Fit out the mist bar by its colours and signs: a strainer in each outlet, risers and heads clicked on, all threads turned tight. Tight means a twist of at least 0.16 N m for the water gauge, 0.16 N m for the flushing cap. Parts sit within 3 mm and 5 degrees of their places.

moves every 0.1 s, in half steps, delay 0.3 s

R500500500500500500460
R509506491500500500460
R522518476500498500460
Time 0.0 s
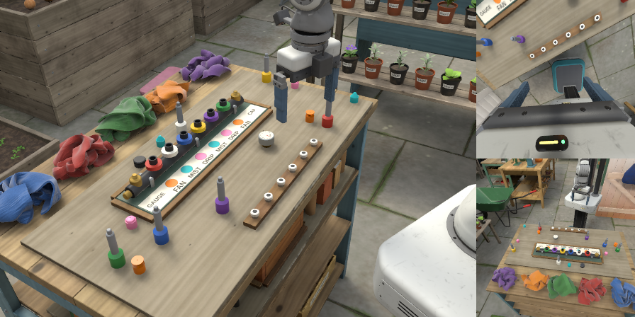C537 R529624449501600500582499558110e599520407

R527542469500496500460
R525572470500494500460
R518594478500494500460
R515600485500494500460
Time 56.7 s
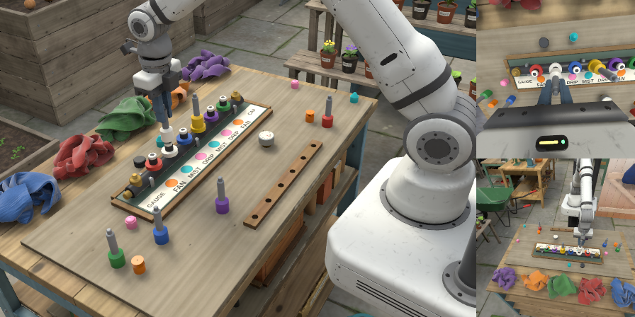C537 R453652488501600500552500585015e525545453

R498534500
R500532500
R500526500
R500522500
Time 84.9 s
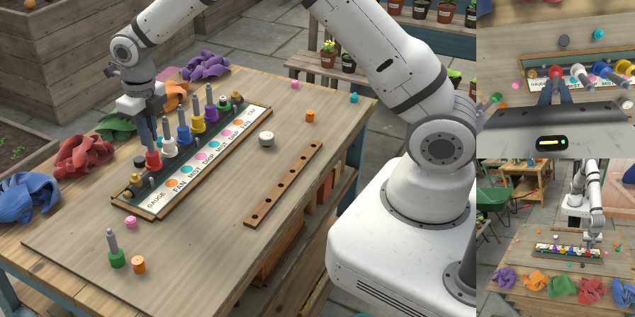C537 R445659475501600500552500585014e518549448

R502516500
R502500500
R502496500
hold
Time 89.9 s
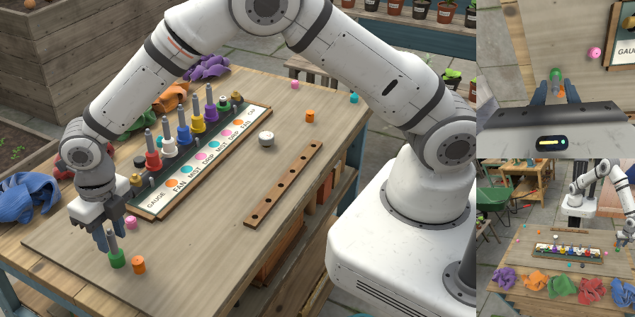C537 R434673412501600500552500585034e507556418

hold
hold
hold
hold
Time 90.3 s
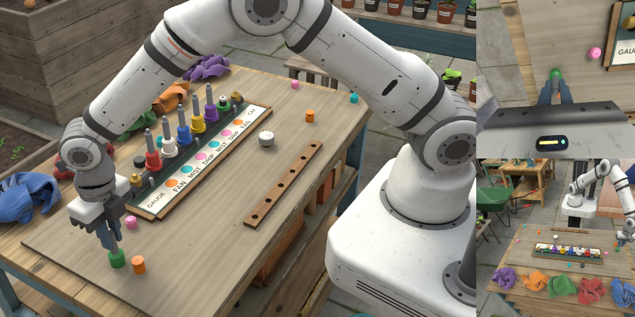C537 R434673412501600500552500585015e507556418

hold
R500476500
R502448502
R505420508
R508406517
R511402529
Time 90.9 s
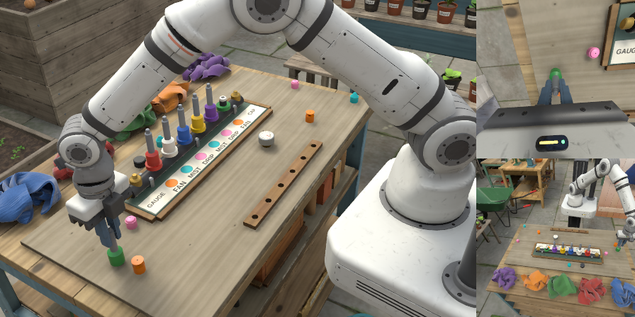C537 R434670412501600500552500585014e508555418

R514406539
R519414550
R524424560
R529436572
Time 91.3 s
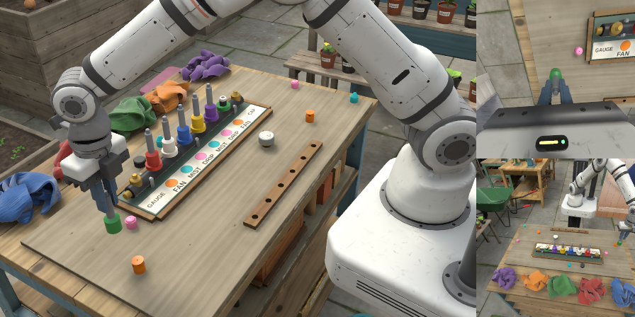C537 R436650417501600500552500585014e516547420

R534446581
R536456589
R537466593
R537476595
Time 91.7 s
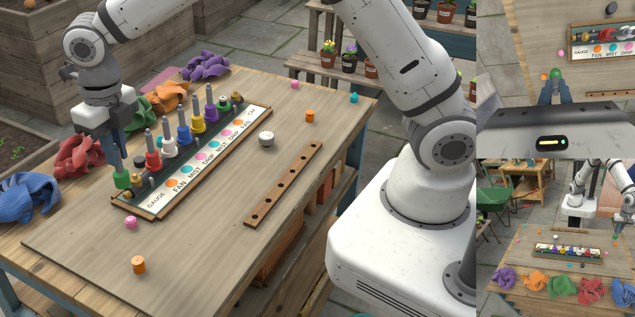C537 R441635431501600499552500585014e525539426

R539484597502500500500
R539490599
R539494599
R539498599
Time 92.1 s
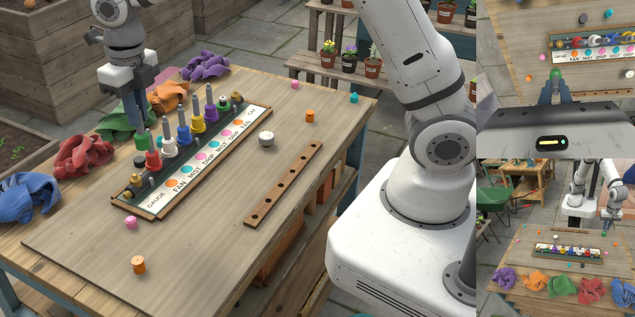C537 R449628451501600499552500585014e533534433

R539500599
R539500599
R539500597
R539500597
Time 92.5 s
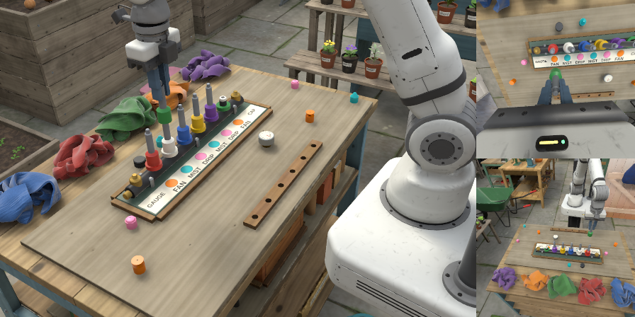C537 R458627473501600499552500585014e538533441

R539500599
R539500599
R539500599
R541500599
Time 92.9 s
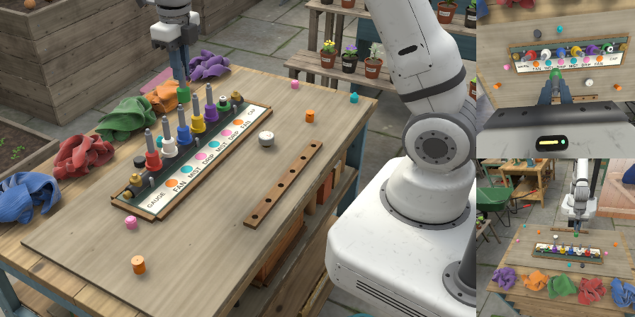C537 R466627494501600499552500585014e540533449

R541500599
R539506597
R537516593
R534538583
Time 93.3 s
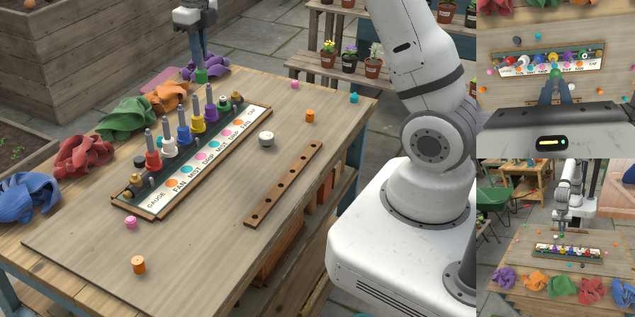C537 R475627516501600499552500585014e542536458

R528560568
R516580543
R508588519
R505574506
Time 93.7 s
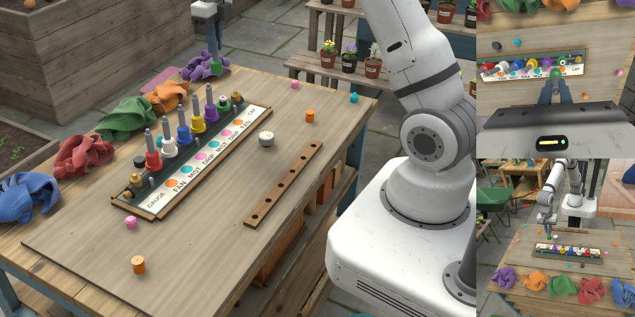C537 R483633535501600499553501585014e542541469

R502552500
R500526498
hold
hold
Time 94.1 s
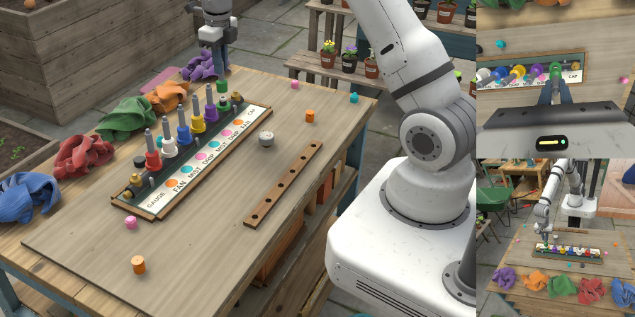C537 R484650539501600499552500585014e539547476

hold
hold
R500510500
R502522500
R502532500
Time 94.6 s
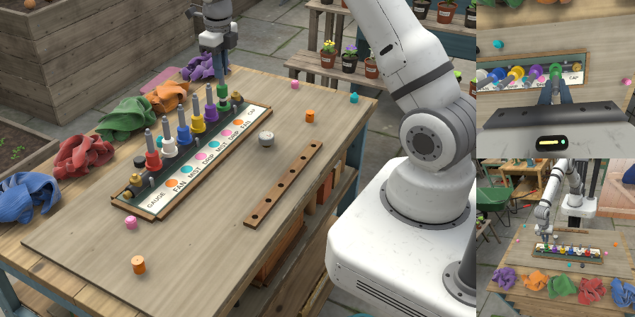C537 R484652539501600499552500585014e538548477

R500534500
R500530498
R500526498
R500524500
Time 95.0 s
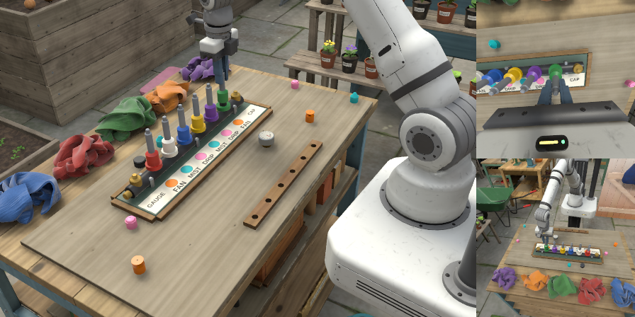C537 R484657539501600499552500585014e537550478

R500532500
hold
R502530500
R502514500
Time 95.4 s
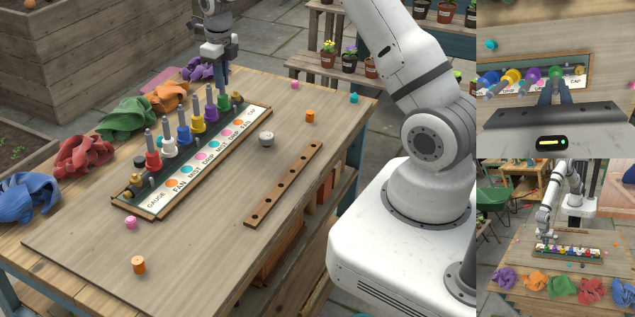C537 R484660539501600500553500585014e536552479

R502500500
R502496500
hold
hold
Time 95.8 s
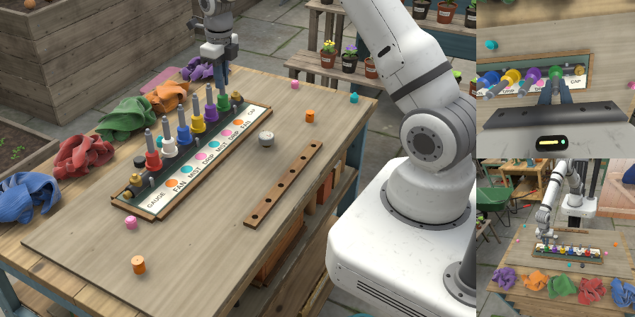C537 R484660539500600500553500585014e536551479

R502496500500500498520
hold
hold
hold
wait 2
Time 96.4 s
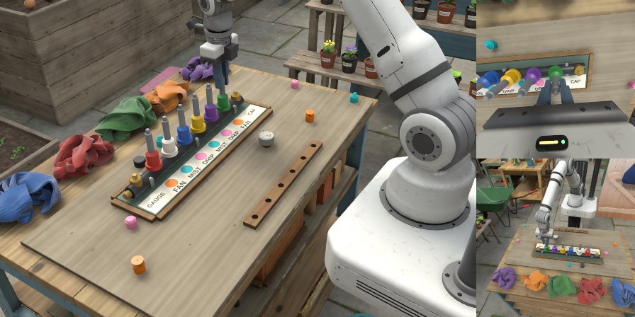C537 R484659539501600500553500585017e536551479

R500486500500500500503
R500460500
R500438500
R500424500
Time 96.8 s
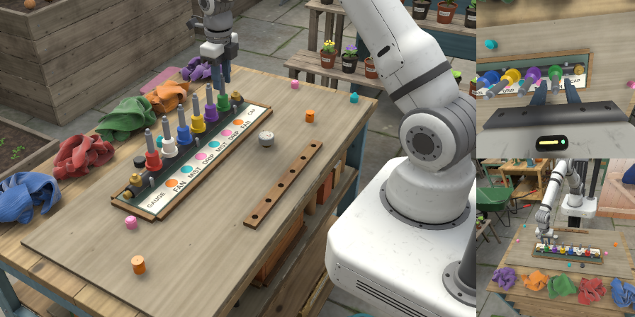C537 R485659539501600500553500585037e536551479

R511434507
R526460522
R548484540
R566496558
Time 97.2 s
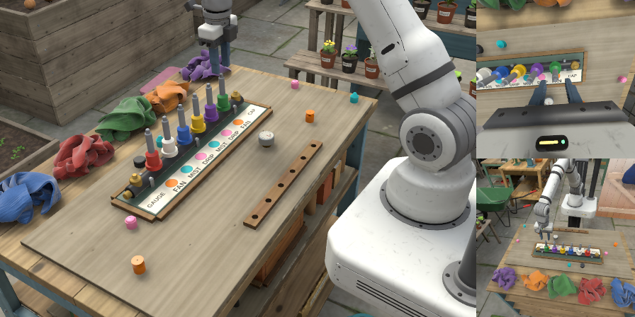C537 R484645539501600500553500585037e539547476

R579498567
R583500571
R585502570
R585500570
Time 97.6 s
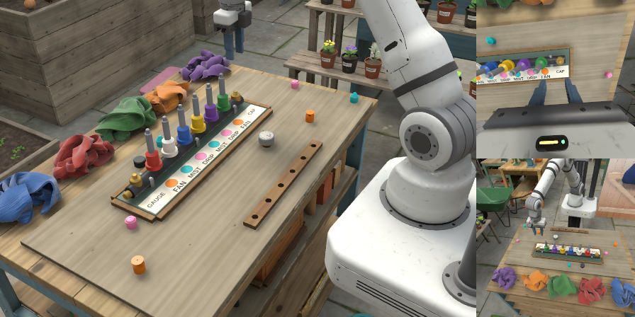C537 R496642549501600500553500585037e544546478

R585500570
R583500571
R581502569
R581504569
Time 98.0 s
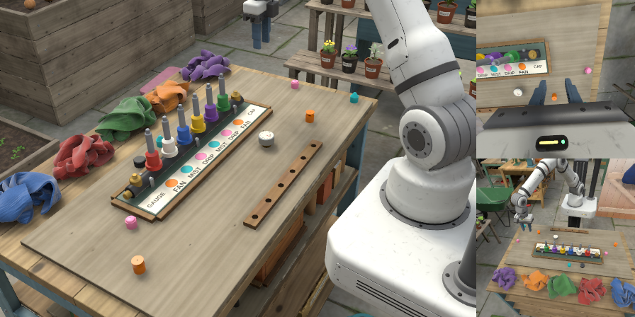C537 R514642565501600499553500585037e552548486

R572520562
R557548547
R535576529
R517594512
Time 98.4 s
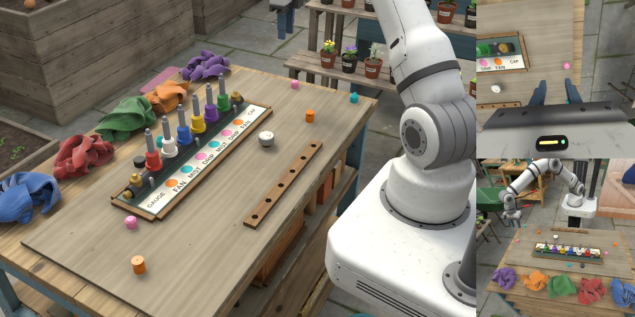C537 R532643580501600499553500585037e559553495

R506604503
R502606500
R500592500
R500568500
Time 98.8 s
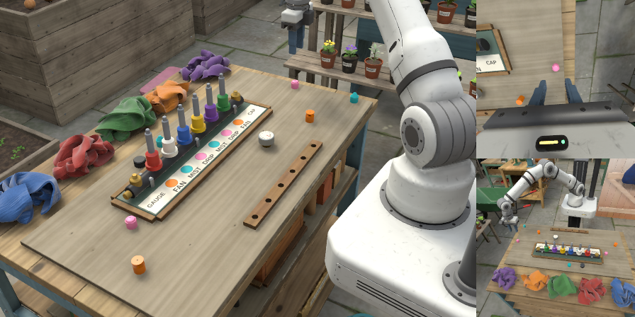C537 R538660585501600499553500585037e561562503

R500540498
R500516498
hold
hold
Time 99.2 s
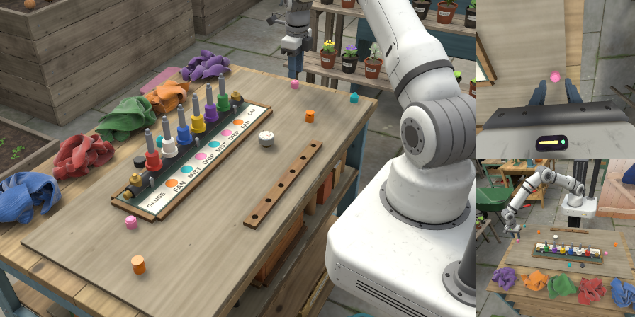C537 R539678585501600499553500585037e560570508

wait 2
R500516502
R500534502
R500540500
R500532500
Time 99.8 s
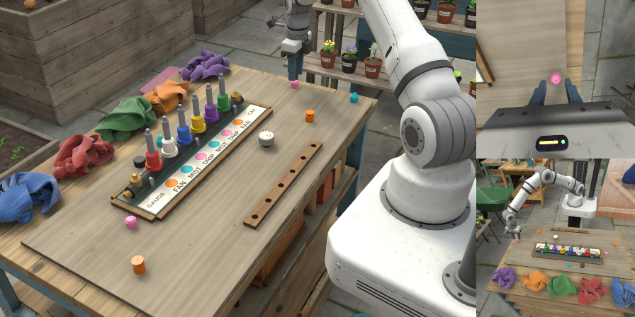C537 R538679585501600499553500585037e560571508

R502518500
hold
hold
R500500498500500500463
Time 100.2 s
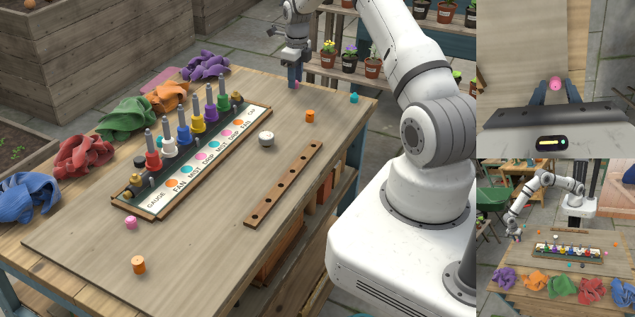C537 R538686585501600499553500585037e559575511

hold
hold
R500498500
hold
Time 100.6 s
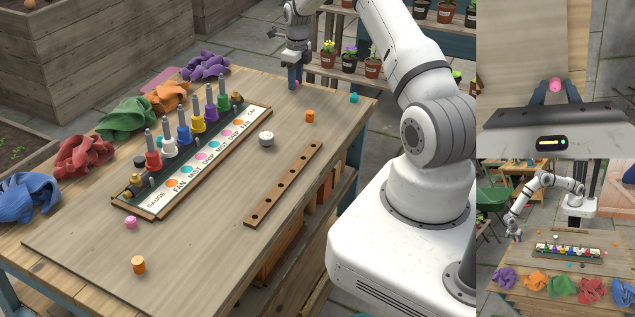C537 R539687585501600499553500585037e559576511

hold
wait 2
R498476498
R496452496
R491428491
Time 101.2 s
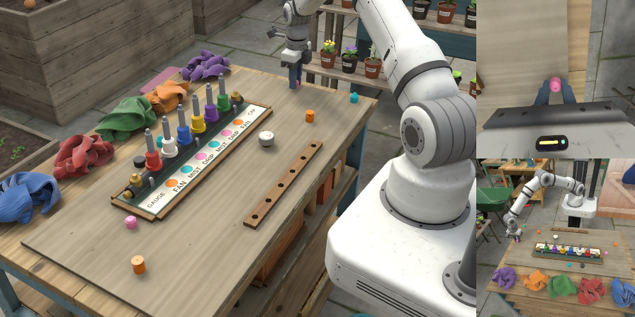C537 R539687585501600499553500585023e559576511

R484420483
R472416475
R463422465
R452430456
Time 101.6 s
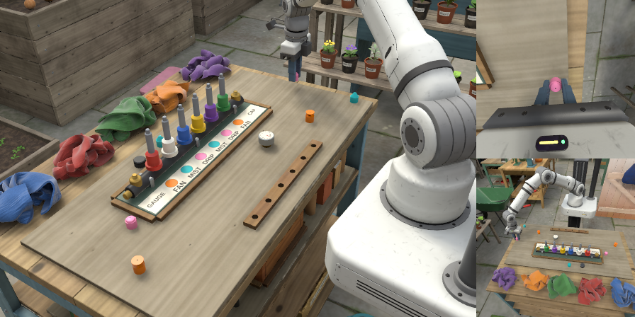C537 R538678584501600500553500585023e559570508

R445438449
R438446441
R434456436
R432464434
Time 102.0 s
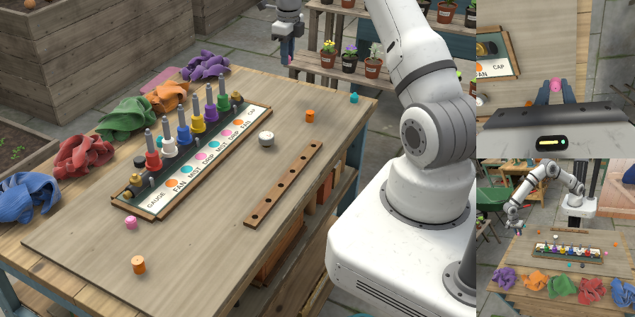C537 R530661577501600500553500585023e557559499

R429470432
R427474430
R427480430
R427486430
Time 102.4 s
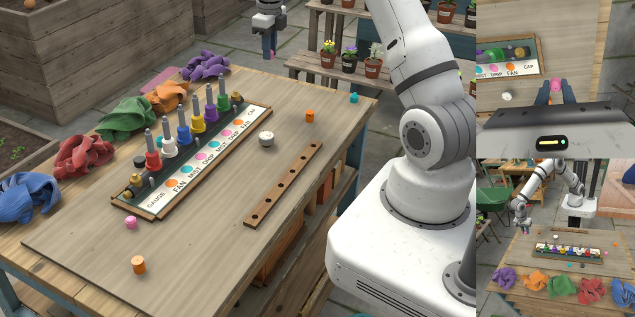C537 R516651564501600500553500585023e552550489

R425488431
R425490431
R425492431
R429496432
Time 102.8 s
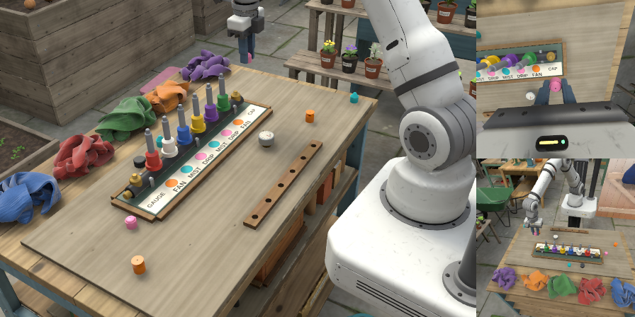C537 R500647549501600500553499585023e546545480

R434500438
R452508454
R471516471
R487514487
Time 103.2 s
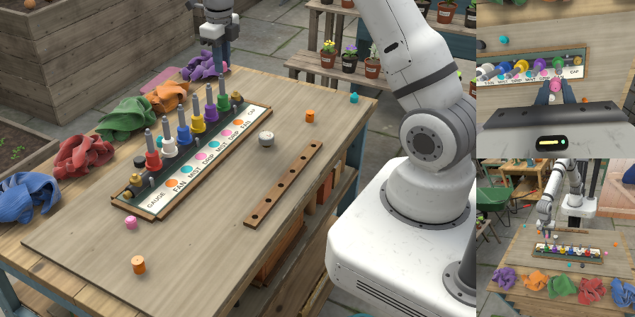C537 R484645533501600500553499585023e540544472

hold
hold
hold
hold
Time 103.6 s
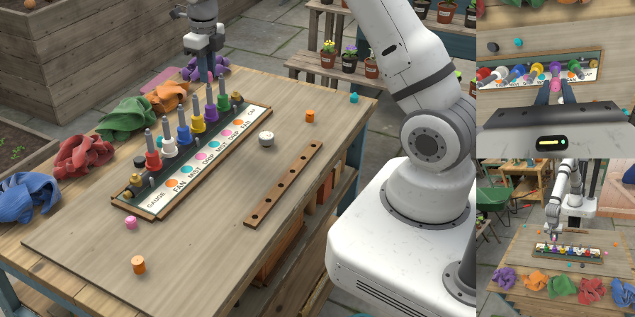C537 R476648526501600500553500585023e536545470

R502506500
R502516498500500502500
R502522500
R502524500
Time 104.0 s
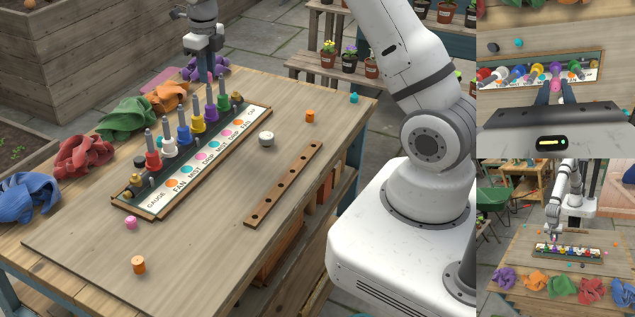C537 R476647526501600500553500585023e536545470

R502530500
R502534500
R502530500
R502524500
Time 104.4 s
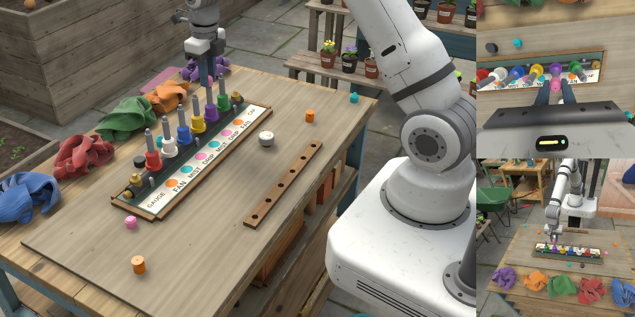C537 R477651526500600500553500585023e536545470

R502510500
R502496500
R502494500
hold
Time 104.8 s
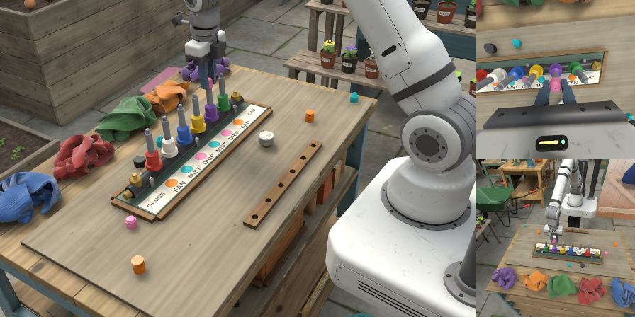C537 R476652526499600500553500585023e535546471

hold
R502494500500500500514
hold
hold
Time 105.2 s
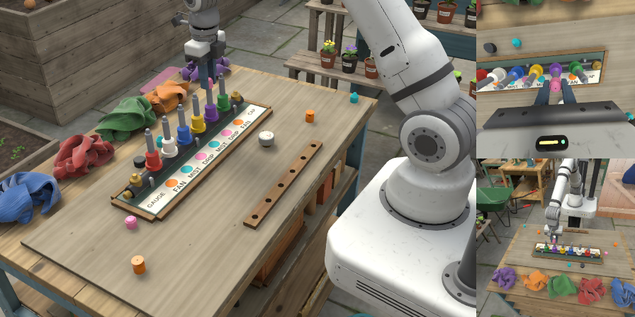C537 R477652526500600500553500585023e535546470

hold
hold
hold
R500488498
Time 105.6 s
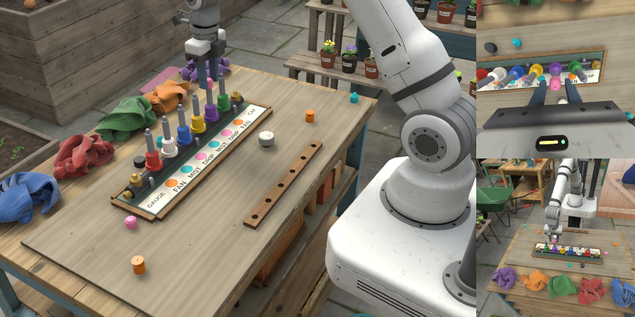C537 R477651526500600500553500585037e536545470

R500466500
R514454503
R537460505
R563476508
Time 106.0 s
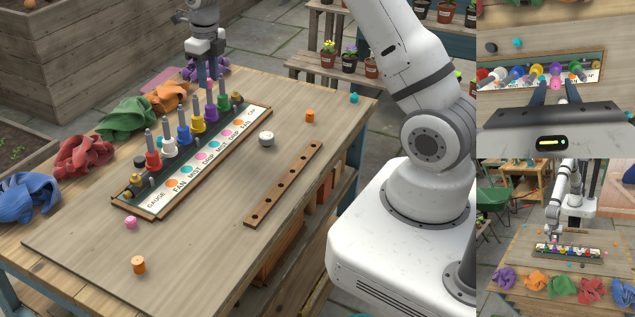C537 R477649526500600500553500585037e536545470

R585488512
R600496515
R604500516
R604504516
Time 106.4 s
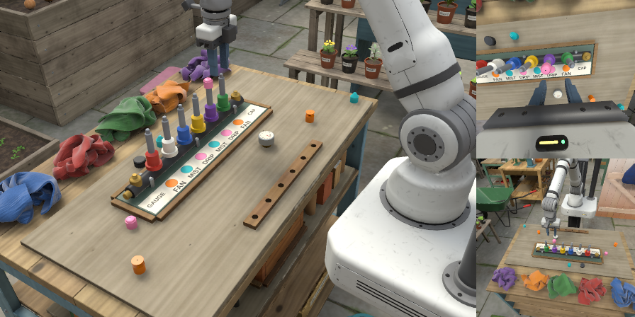C537 R486642528500600500553500585037e542540468

R602508515500500498500
R602514515
R600522515
R596534515
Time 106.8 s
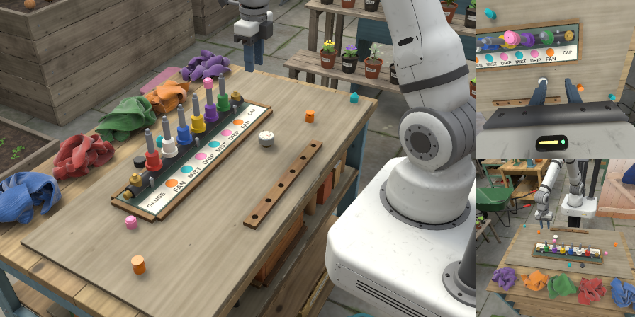C537 R509643531500600499553501585037e553534467

R588548514
R575562511
R563574508502500498500
R547584508
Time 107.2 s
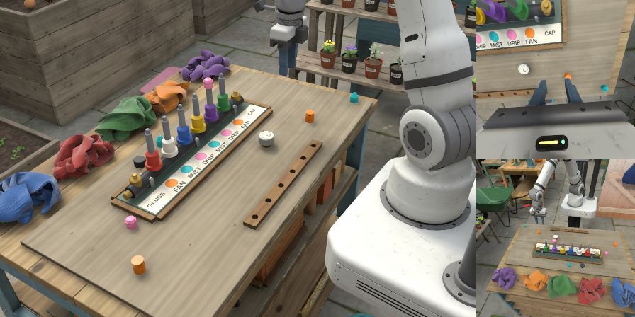C537 R530649534500600499553501585037e562532468

R533590505
R520582502
R510562501
R504538500
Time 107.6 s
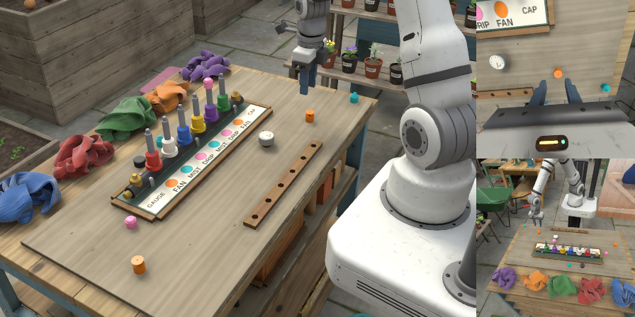C537 R542665536500600500553500585037e564536476

R500516500
hold
hold
hold
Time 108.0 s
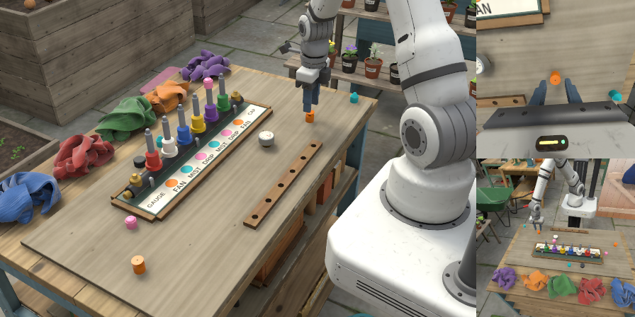C537 R544677536501600500552500585037e563542484

hold
R500520500
R500538498
R500544500498500500500
R500538500
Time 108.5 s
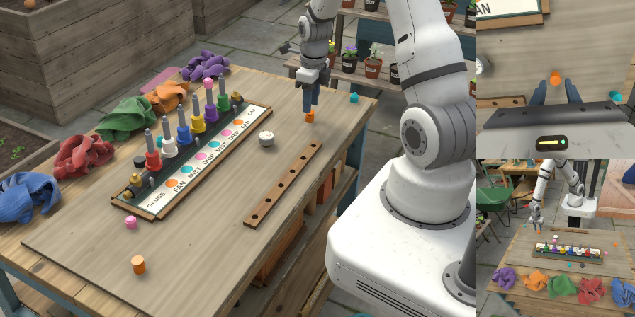C537 R544678536501600500553500585037e562543484

R502522500
hold
hold
R500500500500500500463
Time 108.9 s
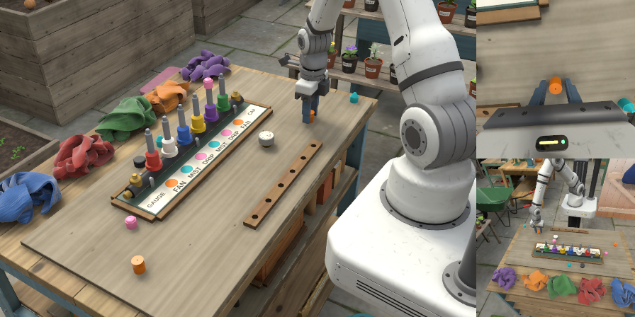C537 R544686536501600499552501585037e561548490

hold
hold
hold
hold
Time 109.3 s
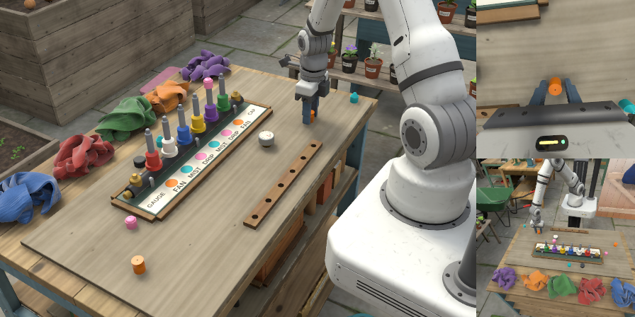C537 R544687536501600499552500585032e561548490

hold
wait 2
R498476498
R496450498
R490426499
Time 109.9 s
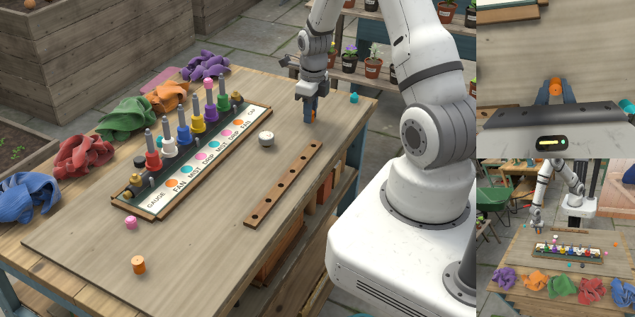C537 R544687536501600499552500585023e561548490

R482412502
R468410503
R456416502
R442424501
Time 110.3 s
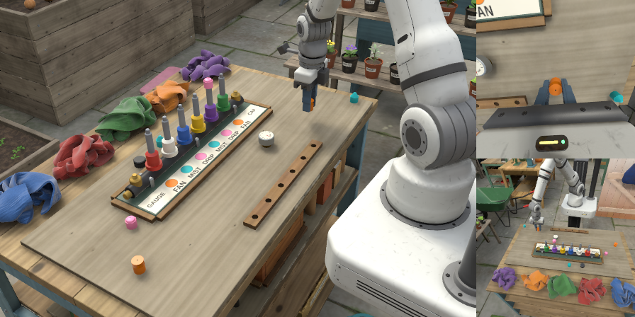C537 R543675536501600499553500585023e562543484

R432432502
R422444503
R412454504
R404464505
